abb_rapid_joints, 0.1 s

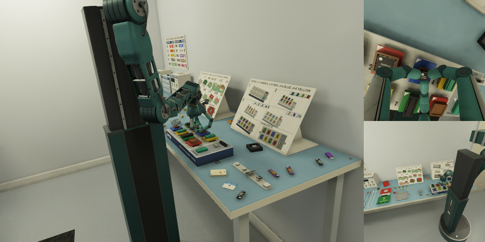R joints -121 4 97 19 -68 128, -131 342 70, 12 21 -97, 97 -23 7, 16, tips 0 -17 136, 15 9 136, -13 8 136. Torso joints 833. Base. Camera 840 -207 509, -86 39 -32, 44 89 -11
MoveAbsJ [-121.4,4.4,97.3,18.6,-68.3,127.8], vmax, fine, tool0;
g_MoveTo 16.3;
Set_thumb [0.0,-16.7,135.7];
Set_index [14.9,8.6,136.2];
Set_middle [-13.4,7.8,135.9];
Set_torso [832.9];
Set_base [0.0,0.0,0.0];

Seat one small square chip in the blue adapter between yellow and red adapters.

MoveAbsJ [-121.4,4.5,97.4,18.7,-68.3,127.8], vmax, fine, tool0;
g_MoveTo 13.3;
Set_thumb [0.0,-16.0,135.1];
Set_index [13.8,6.6,135.2];
Set_middle [-11.7,6.5,135.0];
Set_base [-0.1,0.0,0.0];
